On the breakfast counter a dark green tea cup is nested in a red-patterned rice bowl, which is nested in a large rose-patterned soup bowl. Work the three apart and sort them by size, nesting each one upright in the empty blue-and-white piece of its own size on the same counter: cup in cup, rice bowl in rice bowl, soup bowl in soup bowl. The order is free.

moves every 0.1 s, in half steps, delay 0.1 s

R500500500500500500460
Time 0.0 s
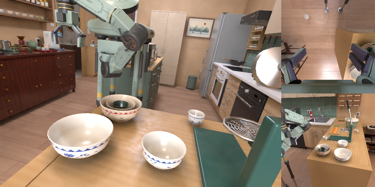C520 R415516441500600500597500477120e494499433

R509504494500490500460
R524508485500476498460
R540514476500460498460
R555518467500446498460
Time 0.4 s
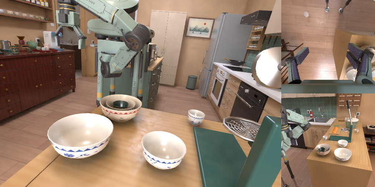C520 R418517439501600500599499488104e496499435

R562522461500438498460e562502547
R563522459502436498460e557500550
R562522461502436498460e551500551
R565522458501434496460e547500550
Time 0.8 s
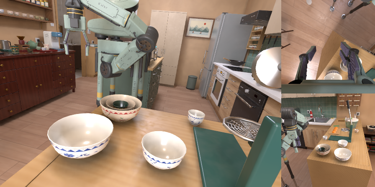C520 R431522431502600501595498531068e508500443

R565522460501436496460e541506543
R562520461502436498500e537522521
R562522461502436498500e533530514
R563522459502436498500e532524518
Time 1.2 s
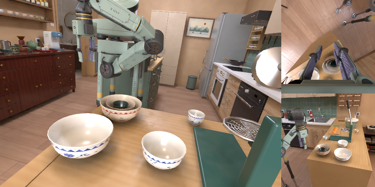C520 R444526423502600504571496571032e517502451

R564522461502436498500e530524518
R562522461502436498500e527516523
R561522459502436498500e525518522
R563522459502436498500e523514524
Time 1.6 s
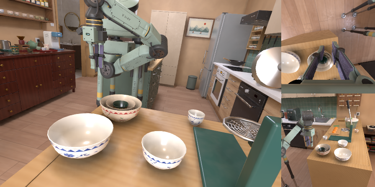C520 R457531414502600507532493595024e524507454

R562522461502436500500e522520518
R562522461502436500500e518514521
R562522461502436500500
R564522461502436500500e516510517
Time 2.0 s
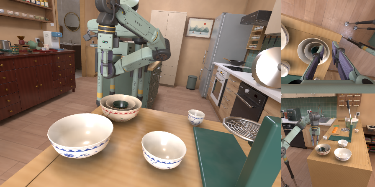C520 R469535406498600509486491599024e528511459

R564522461502434500500e515512513
R561522459502436500500
R561524459502436500500
R562524461500438502500
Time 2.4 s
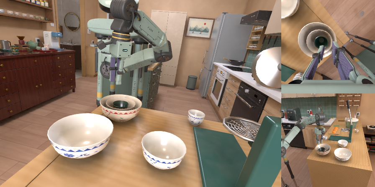C520 R482540397494599509444489582024e531513462

R555530467500444502500
R540538476500456500500
R522534485500474500500
R509522492500488500500
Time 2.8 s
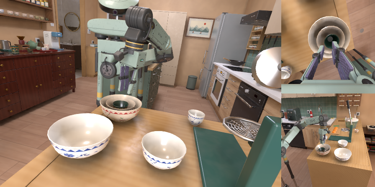C520 R492547391490599507418488556024e533514465

R502510498
hold
hold
hold
R499524504
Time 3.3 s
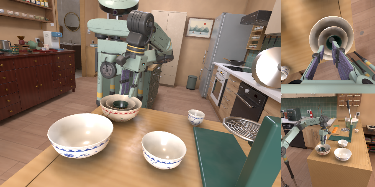C520 R493549391490599507417488554024e534515465

R498546509
R498560509
R497554505498500498500
R495542503
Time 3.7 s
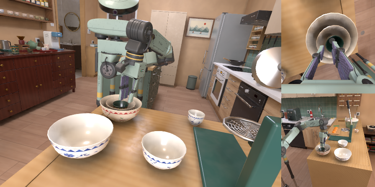C520 R492556392490599507417488554024e536519467

R496528503
R498516500
hold
R500500500
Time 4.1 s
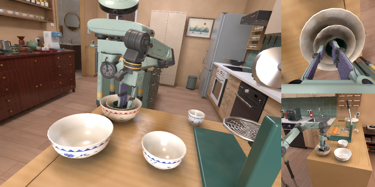C520 R492563392490599506417489554024e537522467

R500498500500500500484
hold
hold
hold
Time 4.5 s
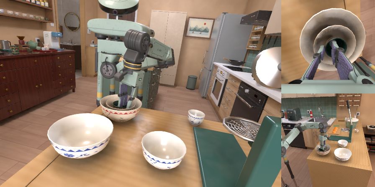C520 R492563392490599506417489554017e537522467

hold
hold
R500498500
R502484502500494500500
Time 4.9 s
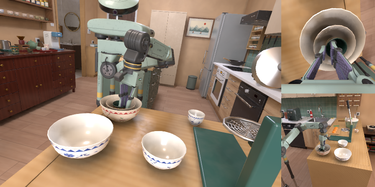C520 R492563392490599506417489554013e537522467

R503462504500488500500
R503436505500480500500
R505420505500474500500
R518422507500466502500e493480507
